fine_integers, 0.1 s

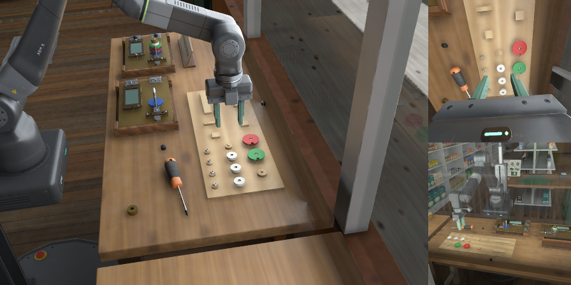R 646 -108 125, 0 1 -100, 100 -1 0, 48. Base. Camera 480 -1080 815, 10 79 -61, 99 -16 -4
64633,-10832,12455,-22292,-22011,-36,4845,0,0,0

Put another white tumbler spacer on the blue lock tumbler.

65071,-11359,8361,-22335,-22047,-16,4845,0,-1,0
